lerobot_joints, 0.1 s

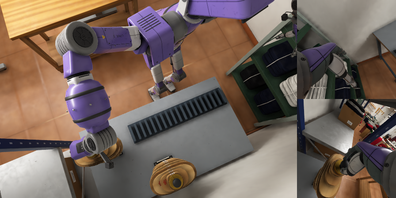R joints 32 131 -34 99 91 -76 105, 274 -635 425, 0 0 -100, -31 -95 0, 28, tips 18 24 125, 24 67 125, 6 66 125, -10 43 56. L joints 91 109 -74 125 81 -50 22, 366 428 322, 0 0 -100, -100 0 0, 96, tips 15 12 123, 21 -106 124, 4 -106 125, -13 -107 122. Torso joints 479. Base. Camera 383 -423 1187, -20 13 -97, 55 83 0
{"right_j1.pos": 31.9, "right_j2.pos": 131.1, "right_j3.pos": -34.2, "right_j4.pos": 99.5, "right_j5.pos": 91.1, "right_j6.pos": -76.1, "right_j7.pos": 104.7, "right_grip.pos": 29, "right_thumb_x.pos": 17.6, "right_thumb_y.pos": 23.7, "right_thumb_z.pos": 124.7, "right_index_x.pos": 24.4, "right_index_y.pos": 67.0, "right_index_z.pos": 125.1, "right_middle_x.pos": 5.9, "right_middle_y.pos": 66.4, "right_middle_z.pos": 125.3, "right_ring_x.pos": -9.9, "right_ring_y.pos": 43.0, "right_ring_z.pos": 55.8, "left_j1.pos": 91.2, "left_j2.pos": 109.2, "left_j3.pos": -74.1, "left_j4.pos": 124.9, "left_j5.pos": 81.2, "left_j6.pos": -49.9, "left_j7.pos": 21.5, "left_grip.pos": 100, "left_thumb_x.pos": 15.0, "left_thumb_y.pos": 12.0, "left_thumb_z.pos": 123.1, "left_index_x.pos": 21.1, "left_index_y.pos": -105.7, "left_index_z.pos": 124.2, "left_middle_x.pos": 4.0, "left_middle_y.pos": -106.2, "left_middle_z.pos": 125.3, "left_ring_x.pos": -12.5, "left_ring_y.pos": -106.9, "left_ring_z.pos": 121.5, "t1.pos": 479.0, "forward.pos": 0.0, "left.pos": 0.0, "turn_left.pos": 0.0}

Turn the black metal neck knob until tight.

{"right_j1.pos": 46.8, "right_j2.pos": 132.1, "right_j3.pos": -44.7, "right_j4.pos": 105.6, "right_j5.pos": 85.9, "right_j6.pos": -60.9, "right_j7.pos": 79.7, "right_grip.pos": 39, "right_thumb_x.pos": 16.1, "right_thumb_y.pos": 18.1, "right_thumb_z.pos": 124.2, "right_index_x.pos": 24.4, "right_index_y.pos": 72.9, "right_index_z.pos": 125.1, "right_middle_x.pos": 5.9, "right_middle_y.pos": 72.9, "right_middle_z.pos": 125.3, "right_ring_x.pos": -9.9, "right_ring_y.pos": 42.1, "right_ring_z.pos": 58.8, "left_j1.pos": 91.2, "left_j2.pos": 109.1, "left_j3.pos": -74.0, "left_j4.pos": 125.0, "left_j5.pos": 81.2, "left_j6.pos": -50.0, "left_j7.pos": 21.6, "left_grip.pos": 100, "left_thumb_x.pos": 15.0, "left_thumb_y.pos": 12.0, "left_thumb_z.pos": 123.1, "left_index_x.pos": 21.1, "left_index_y.pos": -105.7, "left_index_z.pos": 124.2, "left_middle_x.pos": 4.0, "left_middle_y.pos": -106.2, "left_middle_z.pos": 125.3, "left_ring_x.pos": -12.5, "left_ring_y.pos": -106.9, "left_ring_z.pos": 121.5, "t1.pos": 478.6, "forward.pos": 0.1, "left.pos": 0.0, "turn_left.pos": 0.0}
